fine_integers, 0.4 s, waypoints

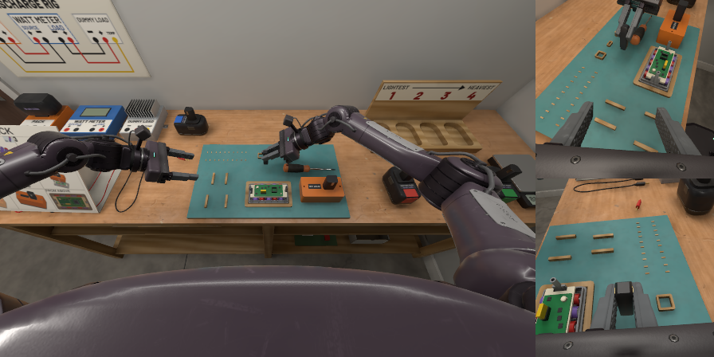R 564 7 980, 1 82 -58, 100 -1 0, 17. L 472 232 1042, 27 -74 -61, -94 -34 0, 73. Base. Head 0 58. Camera 125 1 1529, 53 0 -85, 0 -100 0
56373,700,97972,-16564,-16443,-8601,1698,47177,23220,104153,20028,-14011,9798,7296,0,0,0,-31,10121

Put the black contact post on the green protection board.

46864,-1709,99466,-16460,-16445,-8563,857,47188,23303,104122,20036,-14008,9795,7296,4,-11,-3,-57,10112
